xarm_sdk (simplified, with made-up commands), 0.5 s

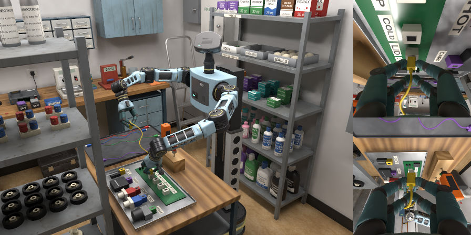R 577 28 228, -5 54 -84, -100 -7 2, 10, tips 19 -14 130, 19 11 129, -19 5 128, -19 -5 128. L 571 249 66, 0 -55 -83, 100 5 -3, 14, tips 18 14 129, 19 -17 131, -19 -7 130, -19 7 130. Base. Camera 1011 1395 884, -42 -81 -40, -88 47 -2
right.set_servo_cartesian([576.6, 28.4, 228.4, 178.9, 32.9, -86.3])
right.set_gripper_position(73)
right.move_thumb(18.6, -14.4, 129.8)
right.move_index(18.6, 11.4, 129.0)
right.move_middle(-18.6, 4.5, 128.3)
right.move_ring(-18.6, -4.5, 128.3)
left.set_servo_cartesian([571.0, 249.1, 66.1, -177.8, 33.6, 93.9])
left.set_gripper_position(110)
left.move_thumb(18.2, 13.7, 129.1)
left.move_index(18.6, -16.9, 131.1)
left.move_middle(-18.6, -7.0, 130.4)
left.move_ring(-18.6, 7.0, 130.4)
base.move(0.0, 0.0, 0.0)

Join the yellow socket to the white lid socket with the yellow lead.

right.set_servo_cartesian([576.3, 28.3, 228.8, 179.0, 33.0, -86.3])
right.set_gripper_position(0)
right.move_thumb(18.6, 15.7, 112.7)
right.move_index(18.6, -31.7, 88.7)
right.move_middle(-18.6, -33.9, 93.1)
right.move_ring(-18.6, 33.5, 93.1)
left.set_servo_cartesian([570.3, 253.6, 70.7, -177.8, 33.7, 93.8])
left.set_gripper_position(247)
left.move_thumb(18.2, 24.2, 131.3)
left.move_index(18.6, -24.6, 131.0)
left.move_middle(-18.6, -24.1, 131.4)
left.move_ring(-18.6, 24.1, 131.4)
base.move(-0.1, 0.0, 0.0)
